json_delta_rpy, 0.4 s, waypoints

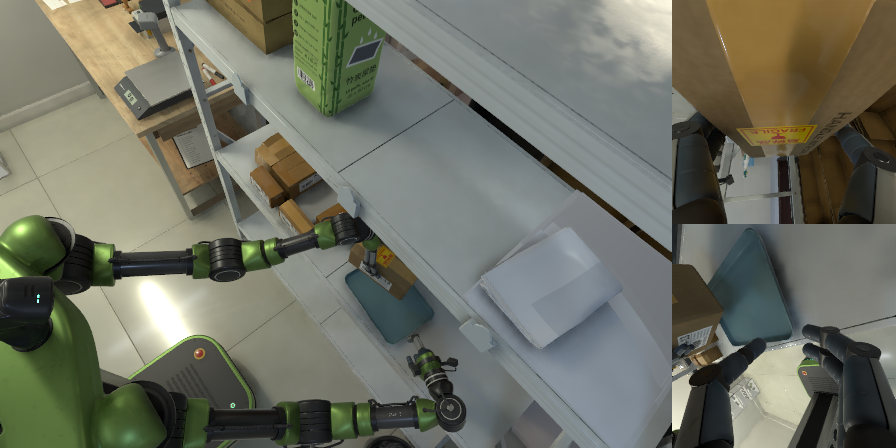R 694 -448 102, 25 51 -82, -36 -74 -57, 39, tips 0 -29 145, 12 28 147, -12 28 146. L 814 -194 151, 19 -50 -85, 98 19 11, 106, tips 0 61 145, 12 -63 147, -12 -62 147. Camera 300 -444 1288, 36 34 -87, 77 -64 7

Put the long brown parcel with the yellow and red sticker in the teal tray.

{"right": {"position": {"x": -0.3, "y": 0.2, "z": 0.3}, "thumb": {"thumb_x": 0.0, "thumb_y": 0.2, "thumb_z": -0.1}, "index": {"index_x": 0.0, "index_y": 0.1, "index_z": 0.1}, "middle": {"middle_x": 0.0, "middle_y": -0.1, "middle_z": 0.1}}, "left": {"position": {"x": -37.6, "y": -59.4, "z": -30.7}, "rotation": {"roll": -0.3, "pitch": -0.1, "yaw": -11.9}, "grip": 0.73, "thumb": {"thumb_x": 0.0, "thumb_y": -34.3, "thumb_z": 1.0}, "index": {"index_x": 0.0, "index_y": 33.4, "index_z": 1.0}, "middle": {"middle_x": 0.0, "middle_y": 30.7, "middle_z": 1.0}}}
